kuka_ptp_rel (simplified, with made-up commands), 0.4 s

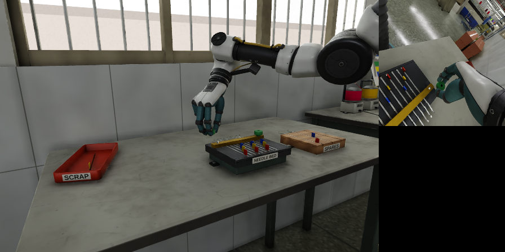R joints 33 22 70 56 -98 -78, 509 -304 98, 1 0 -100, 21 98 0, 18, tips 15 30 124, 23 62 125, 6 64 125, -10 43 56, -22 42 51. Torso joints 435. Base. Camera 238 292 267, 49 -84 -23, -87 -49 -4

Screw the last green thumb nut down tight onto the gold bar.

PTP_REL {A1 3.14, A2 -1.22, A3 -6.97, A4 -2.57, A5 -6.01, A6 -14.18}
GRIP(3.0)
SET_thumb({thumb_x -0.5, thumb_y -2.7, thumb_z 1.0})
SET_middle({middle_x 0.0, middle_y 1.4, middle_z 0.6})
